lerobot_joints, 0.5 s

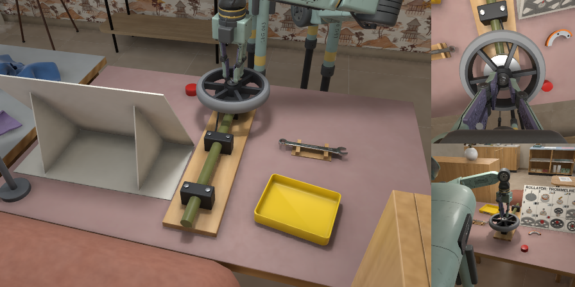R joints -14 110 71 104 66 102 114, 558 -299 961, 0 0 -100, -48 -87 0, 22. Torso joints 565. Base. Camera 1403 -389 1459, -75 4 -66, 7 100 -3
{"j1.pos": -14.4, "j2.pos": 109.9, "j3.pos": 71.3, "j4.pos": 103.9, "j5.pos": 65.8, "j6.pos": 102.3, "j7.pos": 113.6, "grip.pos": 18, "t1.pos": 564.5, "forward.pos": 0.0, "left.pos": 0.0, "turn_left.pos": 0.0}

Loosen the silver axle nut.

{"j1.pos": -15.2, "j2.pos": 109.9, "j3.pos": 73.2, "j4.pos": 105.2, "j5.pos": 66.0, "j6.pos": 99.8, "j7.pos": 104.1, "grip.pos": 0, "t1.pos": 564.5, "forward.pos": -0.1, "left.pos": 0.0, "turn_left.pos": 0.0}
